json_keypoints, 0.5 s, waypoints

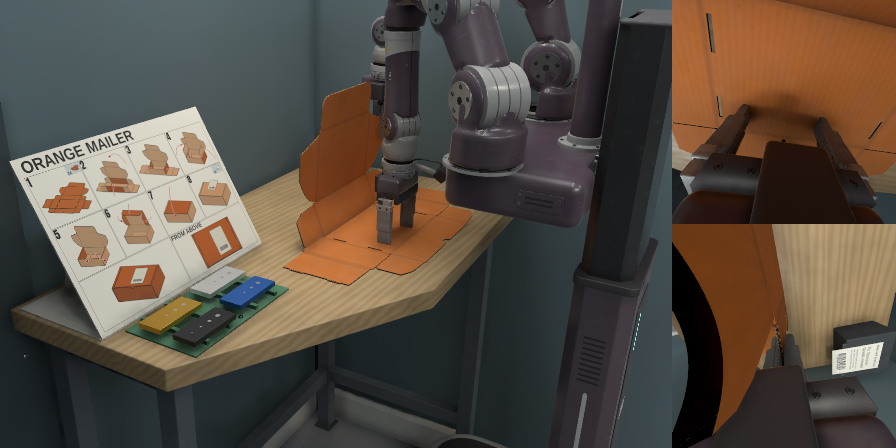R 418 -151 163, 3 5 -100, 100 1 3, 7. L 282 35 15, 0 0 -100, 0 -100 0, 94. Base. Camera -283 1249 582, 47 -80 -39, -86 -51 1
{"right": {"points": [414.2, -156.7, 283.3, 404.2, -151.2, 163.1, 431.1, -151.1, 163.9]}, "left": {"points": [281.2, 35.1, 134.8, 281.4, -21.9, 14.8, 281.8, 92.0, 14.8]}, "base": [0.0, 0.0, 0.000]}

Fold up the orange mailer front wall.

{"right": {"points": [348.5, -158.1, 263.6, 338.4, -152.4, 143.7, 359.3, -152.2, 143.8]}, "left": {"points": [280.0, 36.6, 124.8, 280.6, -20.8, 5.0, 280.6, 93.2, 4.7]}, "base": [0.0, -0.1, 0.000]}
